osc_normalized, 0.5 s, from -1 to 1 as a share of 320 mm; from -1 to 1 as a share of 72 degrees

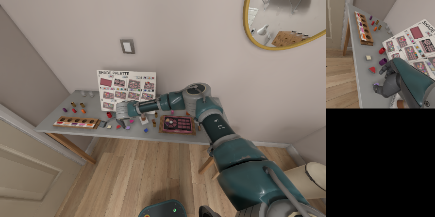R 579 147 69, -1 0 -100, 87 50 -1, 21, tips 15 22 125, 15 72 126, 6 44 74, -9 40 66, -21 39 59. Base. Camera 133 -19 630, 68 -15 -72, -22 -98 0

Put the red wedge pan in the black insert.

[0.079, 0.094, -0.097, -0.004, 0.002, -0.018, 0.56, 0.000, 0.000, 0.000, 0.000, 0.000, 0.000, 0.000, 0.000, 0.000, 0.000, 0.000, 0.000, 0.000, 0.000, 0.000, 0.000, 0.000, 0.000]
